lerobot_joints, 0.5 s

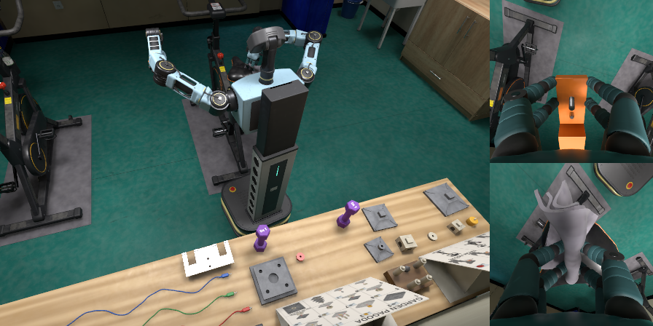R joints 109 47 -100 109 -83 84 114, 477 -156 179, 15 4 -99, -59 81 -5, 7, tips 18 -11 130, 19 12 131, -19 10 132, -19 -10 129. L joints 118 45 -118 62 -70 93 111, 568 375 221, 0 0 -100, -15 99 0, 39, tips 19 28 131, 19 -27 130, -19 -27 131, -19 28 131. Torso joints 641. Base. Camera -901 623 1206, 54 -31 -78, -44 -89 4
{"right_j1.pos": 108.9, "right_j2.pos": 47.0, "right_j3.pos": -99.7, "right_j4.pos": 108.7, "right_j5.pos": -82.8, "right_j6.pos": 83.6, "right_j7.pos": 114.4, "right_grip.pos": 6, "right_thumb_x.pos": 18.1, "right_thumb_y.pos": -11.1, "right_thumb_z.pos": 129.7, "right_index_x.pos": 18.6, "right_index_y.pos": 11.6, "right_index_z.pos": 131.1, "right_middle_x.pos": -18.6, "right_middle_y.pos": 10.1, "right_middle_z.pos": 131.7, "right_ring_x.pos": -18.6, "right_ring_y.pos": -10.1, "right_ring_z.pos": 129.3, "left_j1.pos": 118.3, "left_j2.pos": 45.3, "left_j3.pos": -118.0, "left_j4.pos": 61.8, "left_j5.pos": -69.6, "left_j6.pos": 92.7, "left_j7.pos": 110.6, "left_grip.pos": 35, "left_thumb_x.pos": 18.5, "left_thumb_y.pos": 27.6, "left_thumb_z.pos": 130.7, "left_index_x.pos": 18.6, "left_index_y.pos": -27.2, "left_index_z.pos": 130.4, "left_middle_x.pos": -18.6, "left_middle_y.pos": -26.6, "left_middle_z.pos": 130.5, "left_ring_x.pos": -18.6, "left_ring_y.pos": 28.0, "left_ring_z.pos": 130.7, "t1.pos": 640.6, "forward.pos": 0.0, "left.pos": 0.0, "turn_left.pos": 0.0}

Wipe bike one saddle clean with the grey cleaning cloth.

{"right_j1.pos": 115.7, "right_j2.pos": 48.9, "right_j3.pos": -95.9, "right_j4.pos": 104.5, "right_j5.pos": -73.1, "right_j6.pos": 94.2, "right_j7.pos": 101.1, "right_grip.pos": 0, "right_thumb_x.pos": 18.8, "right_thumb_y.pos": 11.0, "right_thumb_z.pos": 118.3, "right_index_x.pos": 18.6, "right_index_y.pos": -22.2, "right_index_z.pos": 108.2, "right_middle_x.pos": -18.6, "right_middle_y.pos": -25.3, "right_middle_z.pos": 106.9, "right_ring_x.pos": -18.6, "right_ring_y.pos": 19.9, "right_ring_z.pos": 110.6, "left_j1.pos": 118.6, "left_j2.pos": 45.6, "left_j3.pos": -118.0, "left_j4.pos": 62.4, "left_j5.pos": -69.8, "left_j6.pos": 92.5, "left_j7.pos": 111.0, "left_grip.pos": 21, "left_thumb_x.pos": 18.6, "left_thumb_y.pos": 9.2, "left_thumb_z.pos": 126.2, "left_index_x.pos": 18.6, "left_index_y.pos": 5.6, "left_index_z.pos": 116.4, "left_middle_x.pos": -18.6, "left_middle_y.pos": 7.1, "left_middle_z.pos": 115.2, "left_ring_x.pos": -18.6, "left_ring_y.pos": -7.2, "left_ring_z.pos": 114.3, "t1.pos": 640.5, "forward.pos": 0.1, "left.pos": -0.1, "turn_left.pos": 0.0}
